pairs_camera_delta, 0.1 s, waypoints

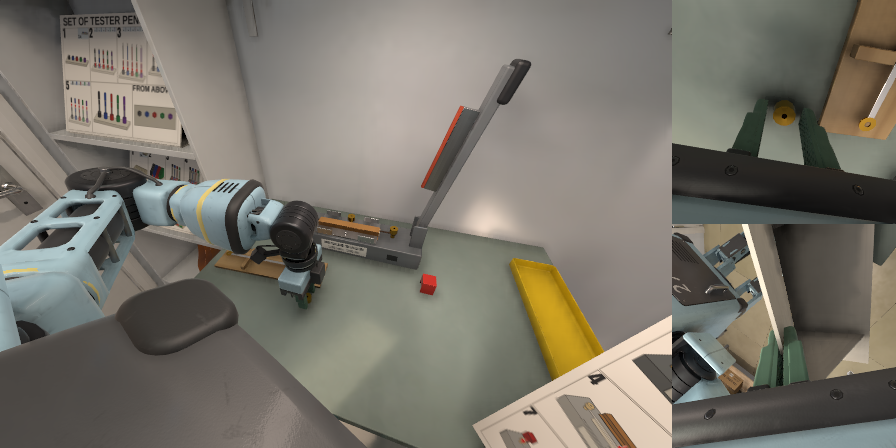R 397 202 69, -47 78 42, 82 21 53, 3. L -68 166 525, 1 78 63, 29 -60 74, 33. Base. Head 37 39. Camera 482, 0 -78 -63

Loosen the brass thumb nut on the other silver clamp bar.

R: position x=+0 y=+0 z=+0 rotation rx=-0.1 ry=-0.5 rz=-0.1 grip=-2 | L: position x=+11 y=-37 z=-2 rotation rx=+0.0 ry=+8.1 rz=+6.5 | base forward=+0 left=+0 turn_left=+0.0 | head pan=-1.0 tilt=-0.5
